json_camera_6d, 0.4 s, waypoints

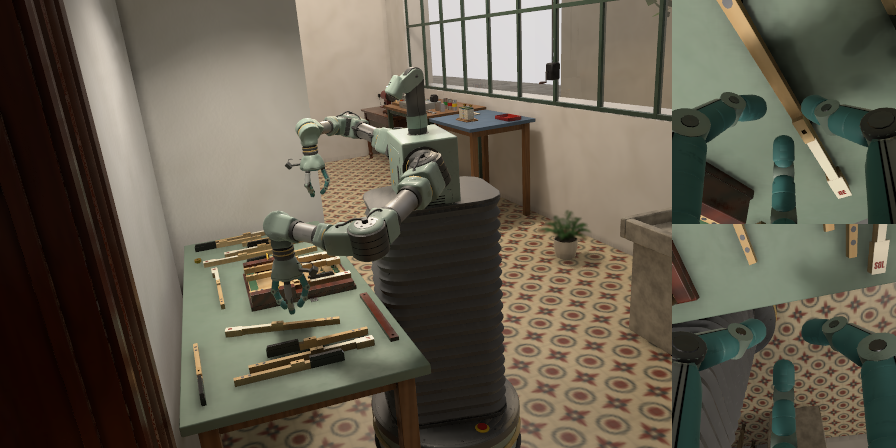R -79 -125 2157, 12 94 31, 45 -33 83, 32, tips 0 -24 147, 20 12 147, -21 12 146. L -124 231 1578, 12 94 31, 4 31 -95, 31, tips 0 24 147, 20 -12 146, -20 -12 147. Base. Camera 771, -12 -94 -31
{"right": {"position": [-0.079, -0.125, 2.157], "rotation": [-0.885, -0.046, 0.464, 0.452, -0.332, 0.828], "gripper": 0.032, "thumb": [0.000, -0.024, 0.147], "index": [0.020, 0.012, 0.147], "middle": [-0.021, 0.012, 0.146]}, "left": {"position": [-0.124, 0.231, 1.578], "rotation": [0.992, -0.125, 0.001, 0.040, 0.312, -0.949], "gripper": 0.031, "thumb": [0.000, 0.024, 0.147], "index": [0.020, -0.012, 0.146], "middle": [-0.020, -0.012, 0.147]}, "base": [0.000, 0.000, 0.000]}

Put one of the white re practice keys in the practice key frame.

{"right": {"position": [-0.079, -0.125, 2.157], "rotation": [-0.885, -0.046, 0.464, 0.452, -0.331, 0.828], "gripper": 0.032, "thumb": [0.000, -0.024, 0.146], "index": [0.021, 0.012, 0.147], "middle": [-0.021, 0.012, 0.147]}, "left": {"position": [-0.116, 0.282, 1.601], "rotation": [0.993, -0.120, -0.017, 0.022, 0.315, -0.949], "gripper": 0.032, "thumb": [0.000, 0.023, 0.147], "index": [0.020, -0.012, 0.146], "middle": [-0.020, -0.011, 0.146]}, "base": [0.000, 0.000, 0.001]}
